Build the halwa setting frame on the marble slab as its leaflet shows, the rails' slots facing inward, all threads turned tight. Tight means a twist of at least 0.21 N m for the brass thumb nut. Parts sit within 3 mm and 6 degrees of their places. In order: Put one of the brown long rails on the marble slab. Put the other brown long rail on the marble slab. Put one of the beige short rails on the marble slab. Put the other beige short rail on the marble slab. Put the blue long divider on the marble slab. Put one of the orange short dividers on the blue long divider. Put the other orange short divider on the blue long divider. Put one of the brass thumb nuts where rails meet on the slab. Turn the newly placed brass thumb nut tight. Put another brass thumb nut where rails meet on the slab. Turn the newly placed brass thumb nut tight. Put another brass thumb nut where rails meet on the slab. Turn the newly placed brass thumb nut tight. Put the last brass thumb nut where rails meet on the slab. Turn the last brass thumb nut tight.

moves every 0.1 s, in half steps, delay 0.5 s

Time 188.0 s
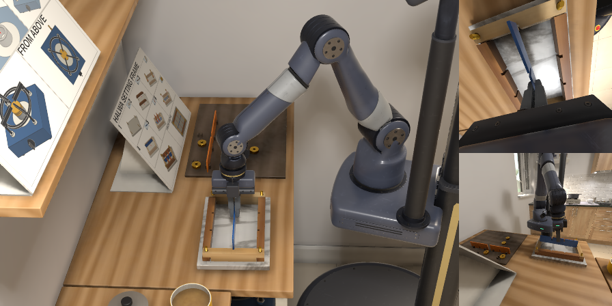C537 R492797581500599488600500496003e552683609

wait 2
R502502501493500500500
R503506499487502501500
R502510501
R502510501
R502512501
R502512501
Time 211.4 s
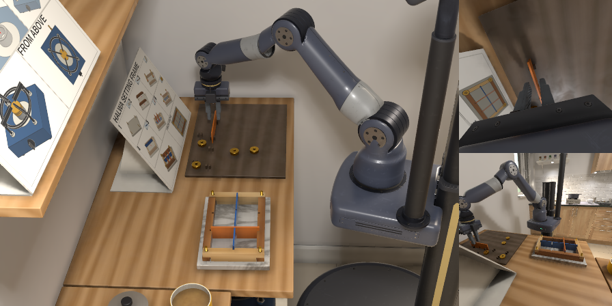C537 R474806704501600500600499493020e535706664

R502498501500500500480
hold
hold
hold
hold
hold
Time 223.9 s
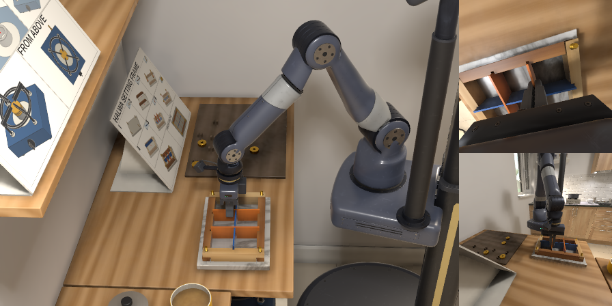C537 R488806589497600500504500600004e545687608

R502478501
R501456503500502500500
R497436512500504500500
R492432526500508500505
R478456555500526500500
R466486585498544499504
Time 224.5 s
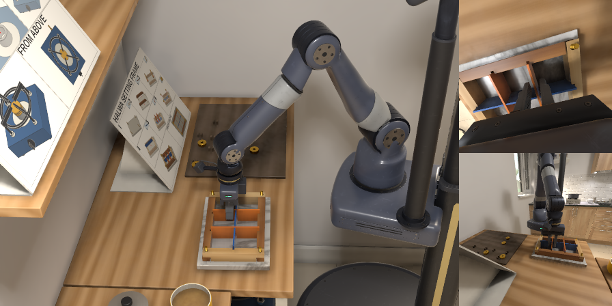C537 R488805589497600500503500600020e546686608

R460504601499550497500
R458508604501550498504
R458510604500550500500
R459510602500548500504
R459508602500548500500
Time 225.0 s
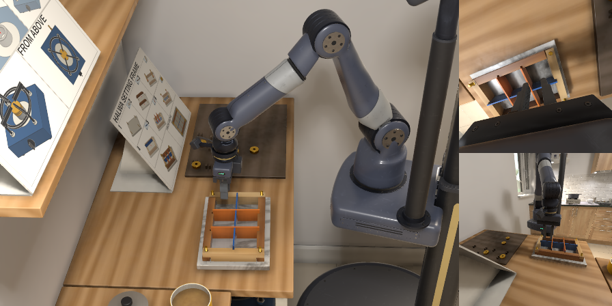C537 R483792601497600500522501598029e550683615

R459510602500550500504
R461514599500552500500
R462516590500550500500
R473522571500538500500
R480528552500524500500
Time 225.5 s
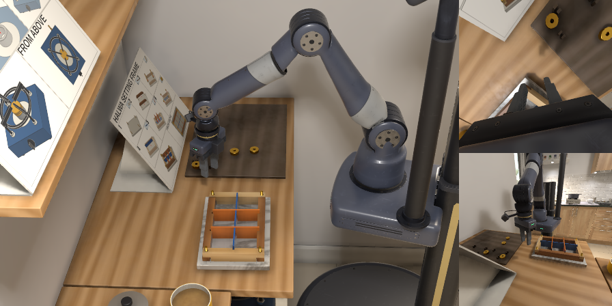C537 R471795628499600500564500577037e541688626

R488532533500512500500
R493534517
R500520507
hold
R503498499
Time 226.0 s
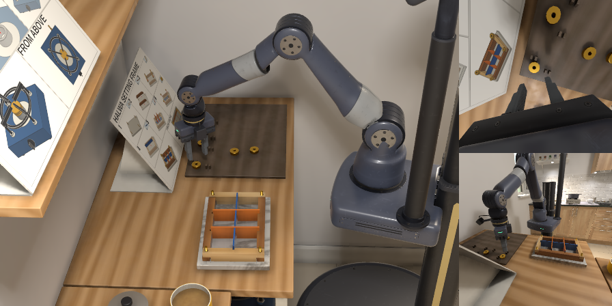C537 R462801650500600500588500547041e532697637

hold
hold
hold
hold
hold
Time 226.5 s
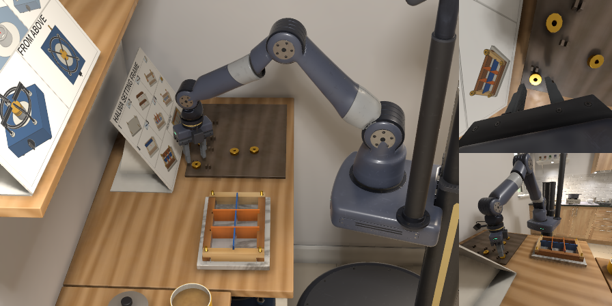C537 R461805652500600500589500545041e529700638

R503498499
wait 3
R503510502
R503524502
R503530502
R502528501502500501500
R502520501
R503514499
hold
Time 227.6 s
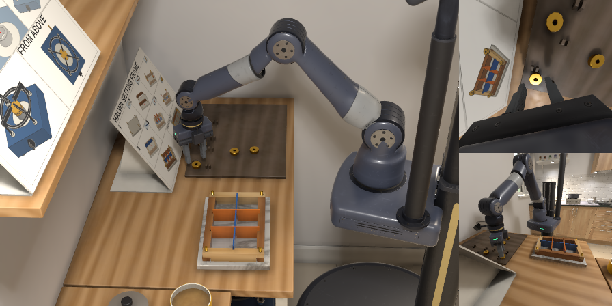C537 R461807652500600500589500545041e528701639

R502502501
R502498501500500500460
hold
hold
hold
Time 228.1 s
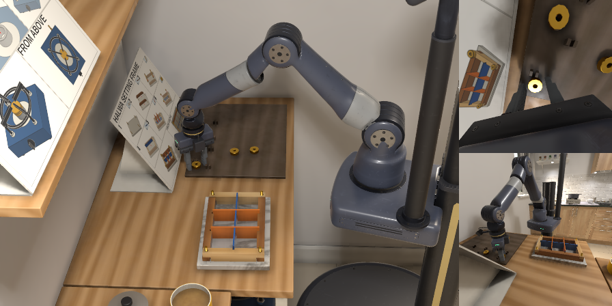C537 R461813652500600501589500545041e526703639

hold
hold
R502472501
R503444499
R503422495
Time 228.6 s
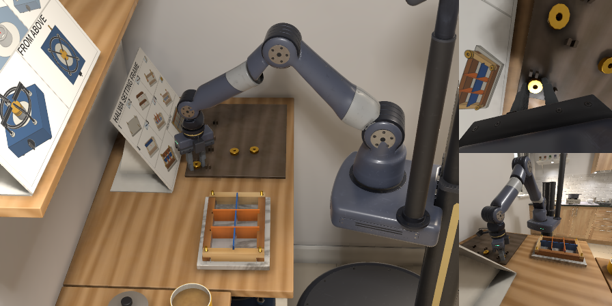C537 R461814653500600501589500545028e526703639

R503416488500498500500
R503422473500482500500
R506436461500460500500
R507454452500434500500
R508472448499414497500
R509486439499406497500
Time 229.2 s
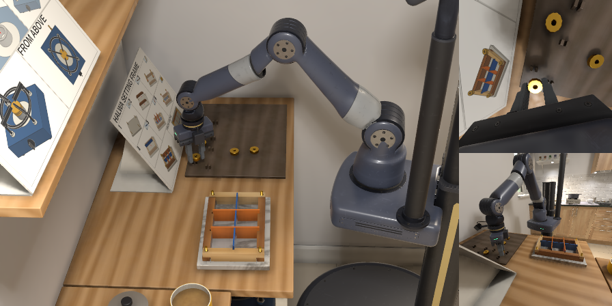C537 R461801652500600501589500546028e532697637

R509492434500406500500
R512496431500404500500
R511498428500404500500
R509498427500404500500
R511498428500404500500
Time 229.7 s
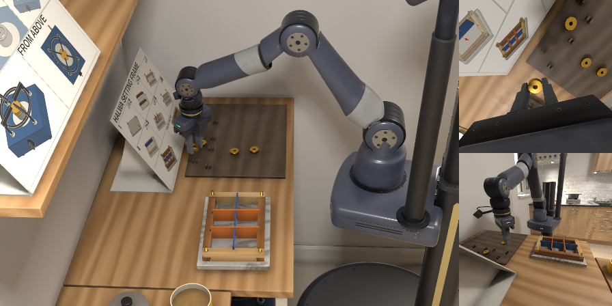C537 R463788640500600500551499586028e537691630

R511498428498404499500
R511498428498404499500
R511498428500406500500
R511498428500404500500
R511498428500404500500
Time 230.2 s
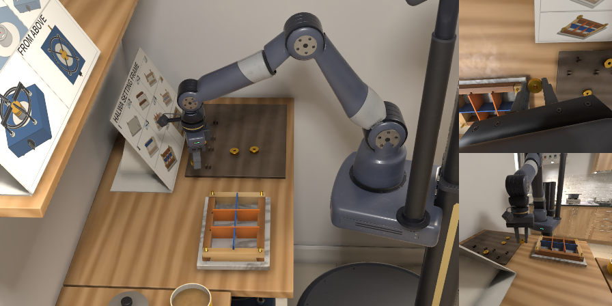C537 R465788620499600501464499593028e540689622

R511498428500404500500
R511498428500404500500
R511498428498404499500
R510498430498404499500
R509498427500404500500
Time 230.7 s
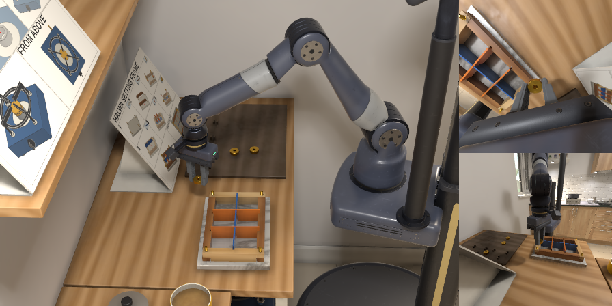C537 R467788600500600500404500528028e541689613

R511498428500404500500
R512498431499404502500
R511500436497404501500
R510502442498406499500
R508504448500410500500
